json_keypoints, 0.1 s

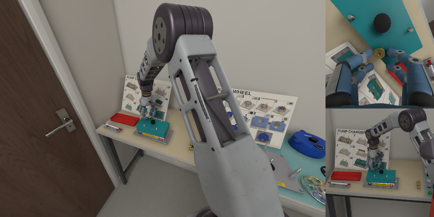R 895 66 101, 0 0 -100, -25 97 0, 30, tips 18 -23 147, 18 23 147, -18 22 146, -18 -22 146. Base. Head -18 33. Camera 297 162 541, 80 -26 -54, -31 -95 0
{"arm": {"points": [894.6, 66.1, 221.3, 901.4, 41.3, 101.4, 888.9, 90.2, 101.2], "thumb": [18.3, -23.2, 146.7], "index": [18.4, 23.3, 146.7], "middle": [-18.4, 22.0, 146.2], "ring": [-18.4, -21.9, 146.2]}, "base": [0.0, 0.0, 0.000], "head": [-0.319, 0.574]}

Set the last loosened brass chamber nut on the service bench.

{"arm": {"points": [895.0, 57.2, 221.3, 888.8, 32.2, 101.4, 901.9, 81.0, 101.2], "thumb": [18.5, -23.3, 146.7], "index": [18.4, 23.7, 146.6], "middle": [-18.4, 22.1, 146.3], "ring": [-18.4, -22.0, 146.3]}, "head": [-0.316, 0.574]}
